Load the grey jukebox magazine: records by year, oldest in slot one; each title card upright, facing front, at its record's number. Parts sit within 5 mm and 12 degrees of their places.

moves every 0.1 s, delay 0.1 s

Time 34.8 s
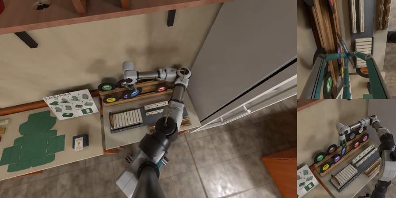C564 R464731383501600501465501406000t500495698i505504700m496502699e555663370 E451564

R456482454499473500500
R456483454499474500500
R456485454500474500500
R455487453500474499500e451501507
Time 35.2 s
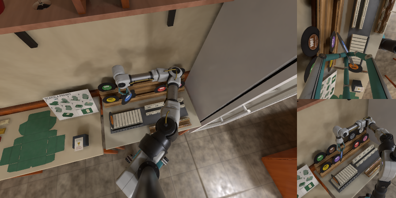C564 R451726370501600500493500400000t500495698i505504700m496502699e542666373 E451564

R455489453500474499500
R455492453499474499500
R455497453499474500500
R456503454499474500500
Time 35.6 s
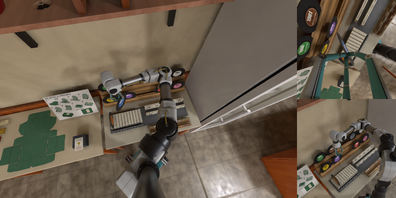C564 R437723356503600500521500402000t500495698i505504700m496502699e525666375 E451564

R456510454499474500500e449503495
R458519456500474500500e453500494
R462530460500474500500e457504492
R468544466500475500500
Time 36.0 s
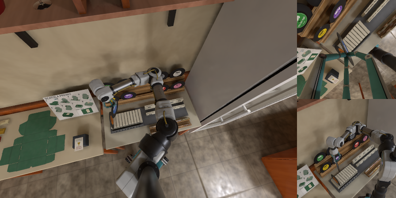C564 R424727343503600500547499412000t500495698i505504700m496502699e508668374 E451564

R475555472499478500500
R483560480499483500500
R489558487500488500500
R495548492500493501500
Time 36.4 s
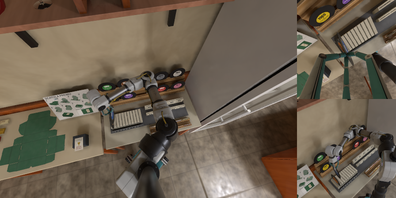C564 R416743335504600500566498425000t500495698i505504700m496502699e498673371 E451564

R498535495500496501500
R499523497
R500514498
R500509498
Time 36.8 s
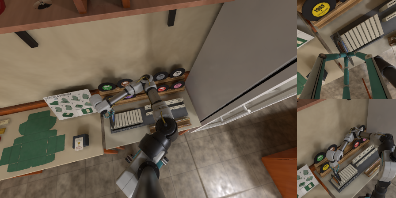C564 R415755334503600500569498428000t500495698i505504700m496502699e497680369 E451564

R500506498
R500504498
hold
R500501499
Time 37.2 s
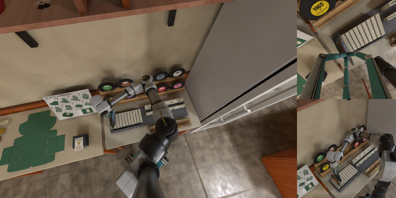C564 R415757334503600500569498428000t500495698i505504700m496502699e498681368 E451564

hold
hold
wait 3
R498500497501497499500
R497502496501494498500
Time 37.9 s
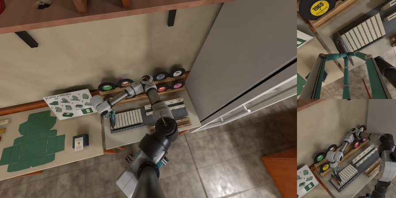C564 R415757334503600500569498428000t500495698i505504700m496502699e498682368 E451564

R497503496500494498500
R498503497500496498500
R500504498
R500505499
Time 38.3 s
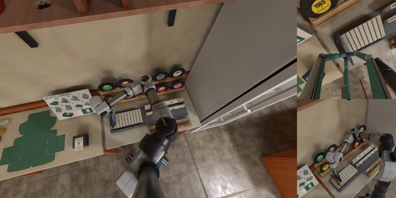C564 R415758333505600501573497432000t500495698i505504700m496502699e496682368 E451564

R500509499
R500513498
R500519498
R500524498
